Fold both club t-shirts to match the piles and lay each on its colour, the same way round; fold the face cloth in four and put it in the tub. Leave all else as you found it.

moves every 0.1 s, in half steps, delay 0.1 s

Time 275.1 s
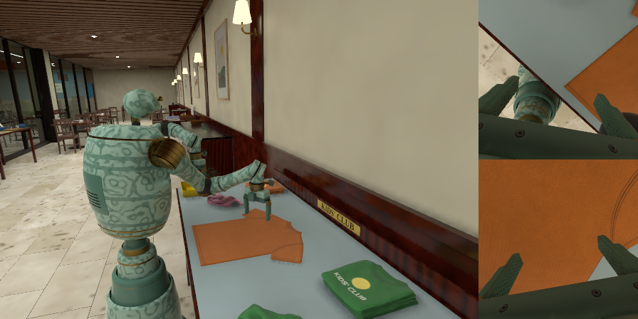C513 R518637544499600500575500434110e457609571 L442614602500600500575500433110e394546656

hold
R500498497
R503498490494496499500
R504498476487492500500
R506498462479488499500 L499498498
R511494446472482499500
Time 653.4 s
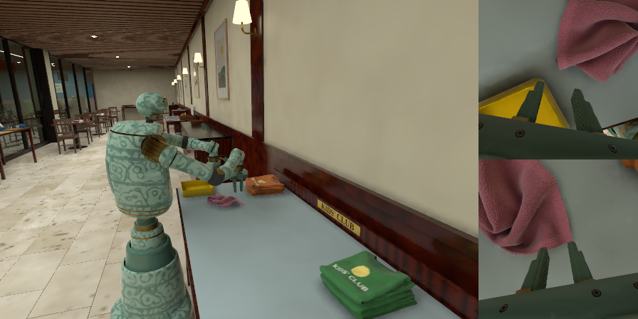C513 R496646647500600500592500539029e469600581 L458637682500600500461500408041e405581732

R510554493
R508552497502498499500
R506550498502498499500
R502542499
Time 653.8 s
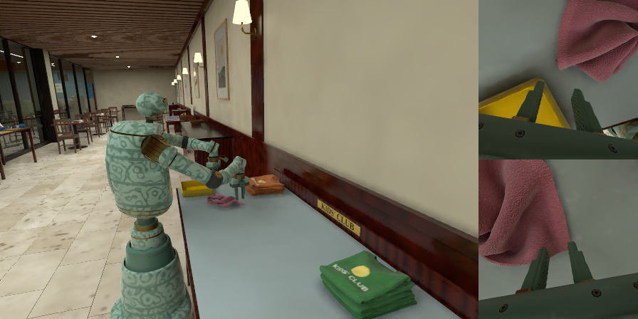C513 R498657646500600500591500541029e466603581 L458637682500600500461500408041e405581732

R499534498
R500518500
hold
hold
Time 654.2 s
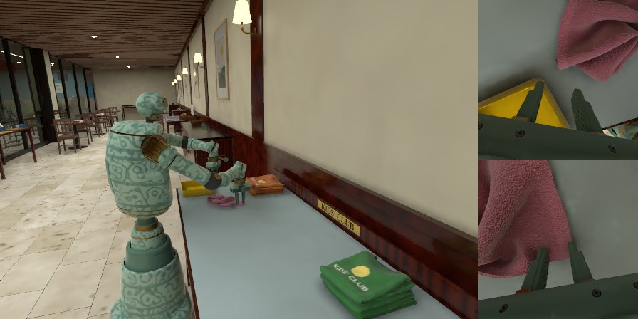C513 R498663646500600500591500541029e464605582 L458637682500600500461500408041e405581732

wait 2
R499502498
R499504498
R500506500
R498506501
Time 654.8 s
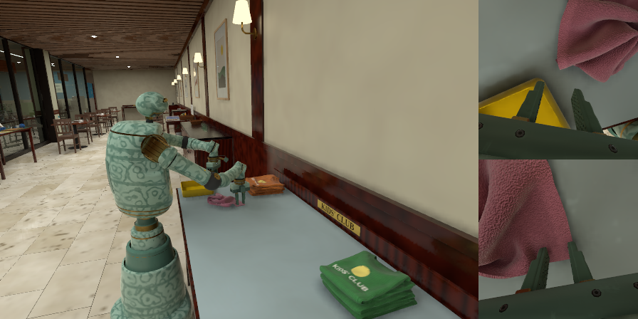C513 R498664646500600500591500541029e464605582 L458637682500600500461500408041e405581732

hold
R499506498
hold
hold
R500504500
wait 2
R497504500500500500493
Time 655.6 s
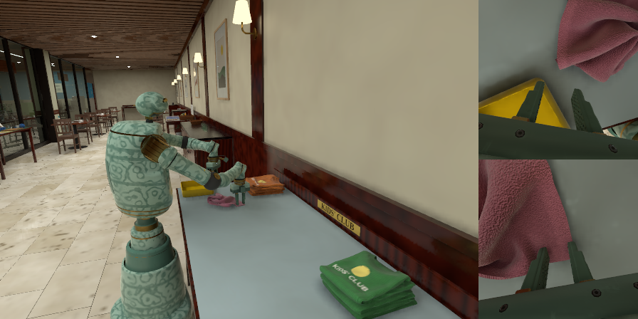C513 R498664646500600500591500541029e464605582 L457637682500600500461500408041e405581732

R496504498
R495504496500500500490
R495506496
R493506498500500500495
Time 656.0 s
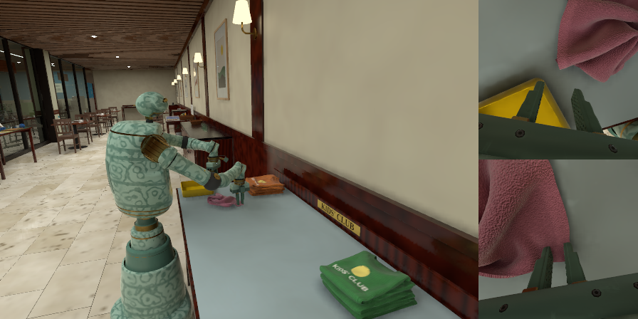C513 R498664646500600500591500541018e464606582 L457637682500600500461500408041e405581732

R492506496
R492506496498500501495
R494506495
R495506496498500501496
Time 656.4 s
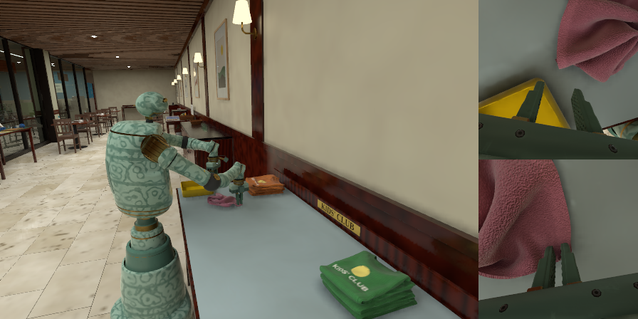C513 R497664646500600500591500541010e464606581 L457637682500600500461500408041e405581732

R494504495
R494506495
R494506495
hold
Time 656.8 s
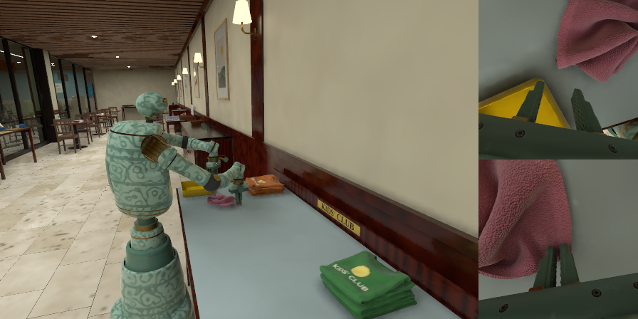C513 R496664645500600500591500541007e464607581 L457637682500600500461500408041e405581732

hold
R498504497
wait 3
R499492496
R501478494
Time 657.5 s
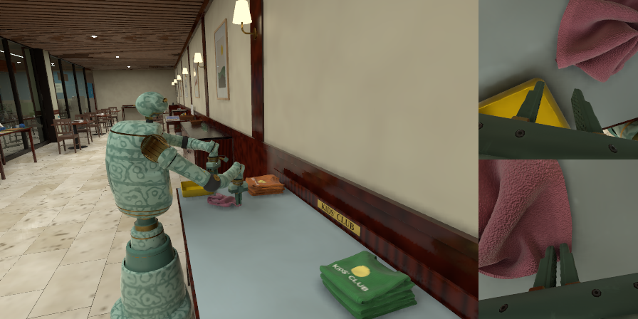C513 R496664645500600500591500541007e464607580 L457637682500600500461500408041e405581732

R503464490
R501456489503502500500
R504454482506500501500
R506452472507500502500
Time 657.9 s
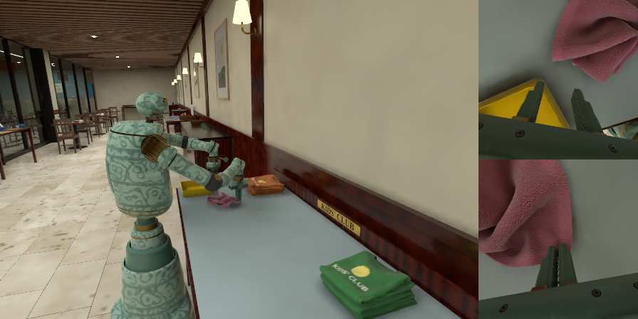C513 R496656643500600501591500540004e466606578 L458637682500600500461500408041e405581732

R511452461508500504500
R510454454509500505500
R511456451511500504500
R511458451512500503500
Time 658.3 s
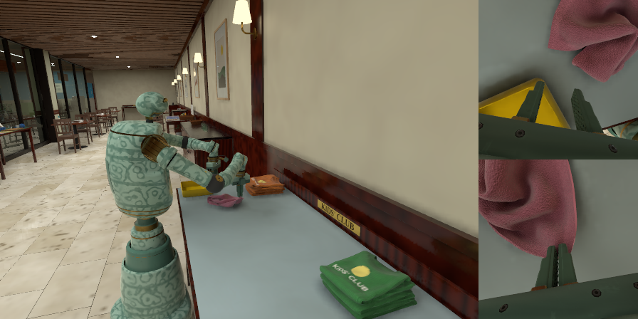C513 R498646635498600508591499541004e469604568 L458637682500600500461500408041e405581732

R509464450514500505500
R508468451512500506500
R507472454511500504500
R507476457511500504500
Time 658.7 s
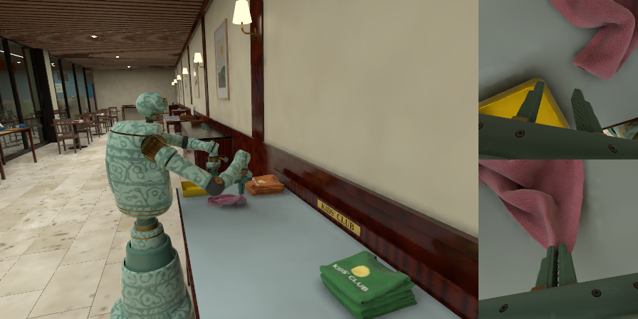C513 R501639625495598517591498540004e470603555 L458637682500600500461500408041e405581732

R506482462510500503500
R504486469507500502500
R502492483504500502500
hold
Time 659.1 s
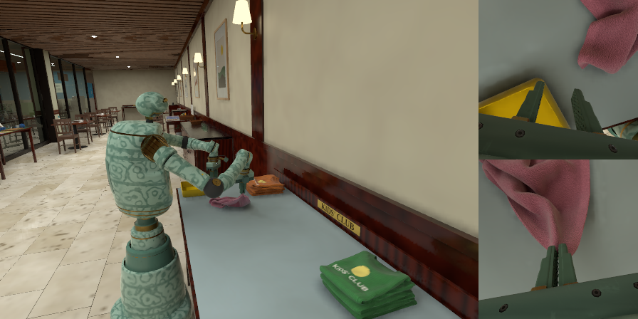C513 R502635617493597523592497540004e470602545 L458637682500600500461500408041e405581732

hold
hold
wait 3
B501500500
B505500500
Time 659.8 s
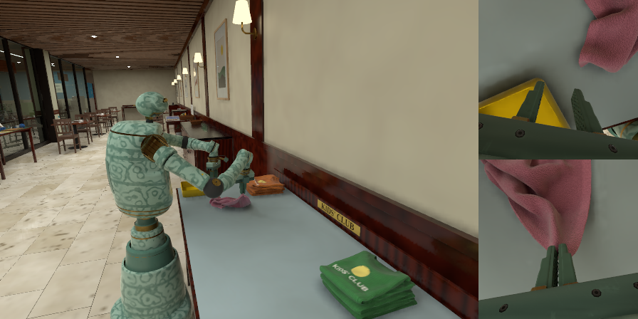C513 R502635617493597523592497540004e469601545 L458637682500600500461500408041e405581732

B511500500
B516500500
B519500500
B518500500
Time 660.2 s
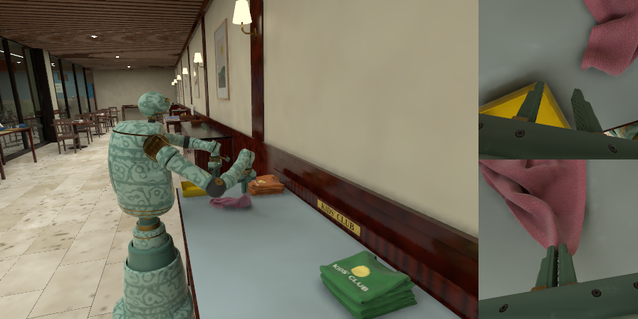C513 R506635619493597523592497540004e473601546 L461637683500600500461500408041e408581733

B515500500
B510500500
hold
hold
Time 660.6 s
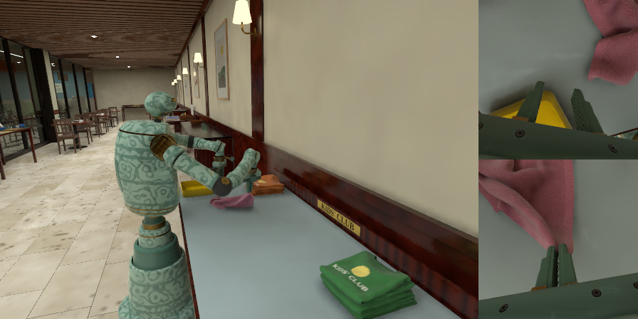C513 R512635621493597523592497540004e479601549 L467637686500600500461500408041e414581736

hold
hold
hold
hold
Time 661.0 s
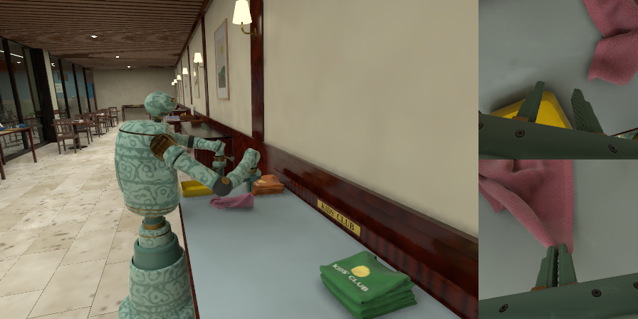C513 R512635621493597523592497540004e479601549 L467637686500600500461500408041e414581736

L506498495500508500500
L517498489500516500497
L526500485500522500500
L531502481500526500500
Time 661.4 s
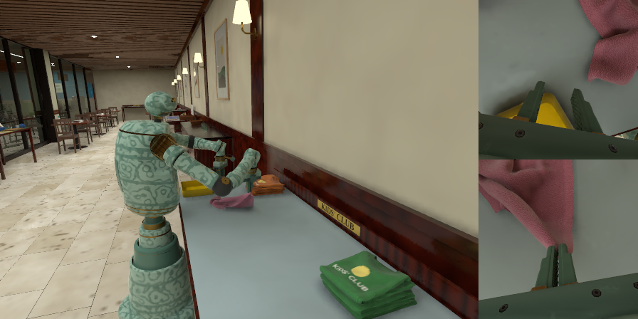C513 R512635621493597523592497540004e479601549 L469637685500600500456500410038e416581735

L536502478500530500500
L542502475500532500500
L548504473500536500500
L552506472499538498500
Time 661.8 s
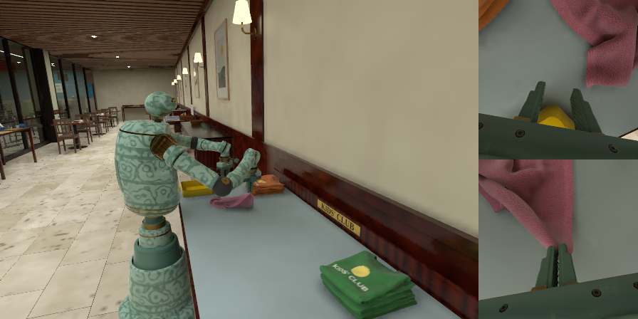C513 R512635621493597523592497540004e479601549 L477637680499600500438500422038e422582728

L554508471500538497500
L555510470502536499497
L554514471502536499500
L554522471499536498500
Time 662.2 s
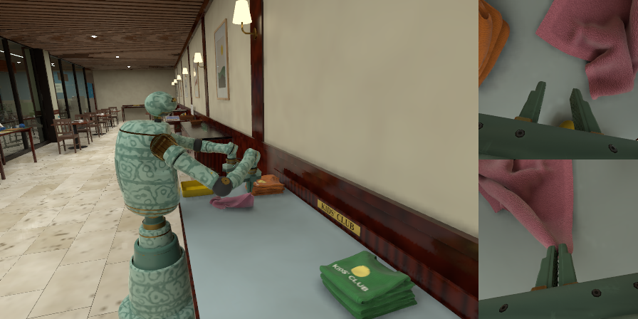C513 R512635621493597523592497540004e479601549 L488639674499600500419499441035e430585718

L549532472499532498500
L544538476500528497497
L540536479500524497500
L533532484502518499500
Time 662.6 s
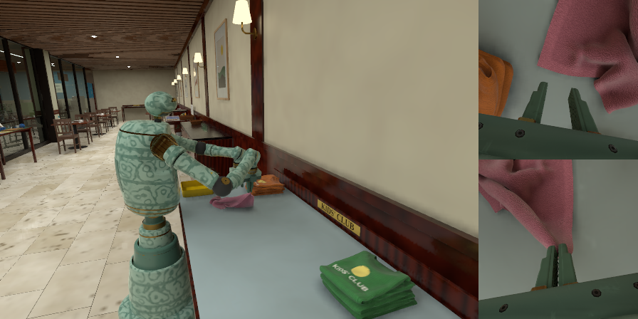C513 R512635621493597523592497540004e479601549 L498646668499600500407499462032e436588705

L520520490502510499500
hold
hold
hold
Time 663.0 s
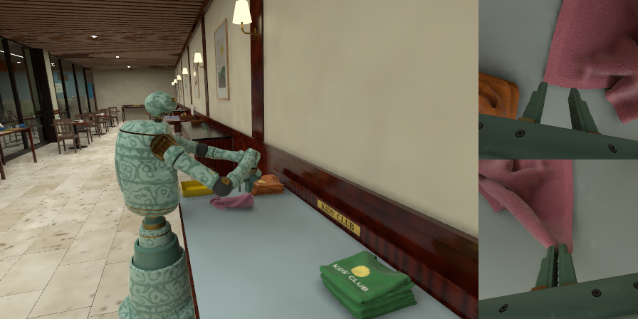C513 R512635621493597523592497540004e479601549 L503650666499600500404499471032e438589698

hold
L504512502498502501500
L508526504498504504500
L511536504498504507500
